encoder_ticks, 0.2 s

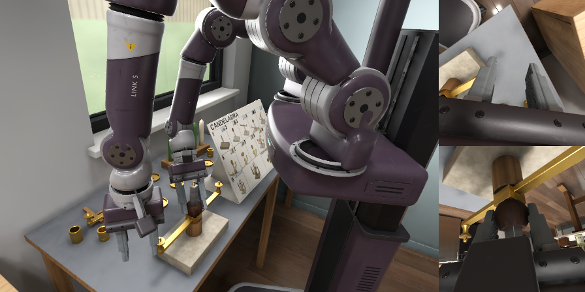R joints -25 43 46 78 67 38 22, 326 78 126, -29 49 -82, -86 -52 0, 44. L joints 15 46 3 120 0 10 -81, 390 280 182, 0 0 -100, 91 41 0, 42. Torso joints 816. Base. Camera 216 614 582, 8 -89 -44, -99 -12 5
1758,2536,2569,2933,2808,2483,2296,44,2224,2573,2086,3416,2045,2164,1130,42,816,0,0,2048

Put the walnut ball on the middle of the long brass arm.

1759,2541,2564,2930,2800,2485,2300,56,2224,2573,2086,3416,2045,2164,1130,42,816,0,0,2048
